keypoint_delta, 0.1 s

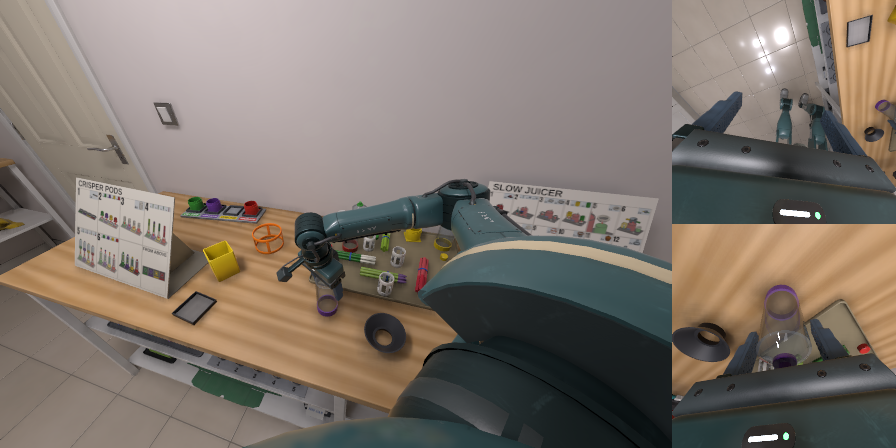R -21 480 385, 15 98 14, -70 1 71, 71. L -469 185 92, 0 100 0, 75 0 66, 110. Base. Head -41 36. Camera 570, 0 58 81, 100 0 0

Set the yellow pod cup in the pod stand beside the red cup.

R500495500500500500500500500 L500500500 B500500500 E499500
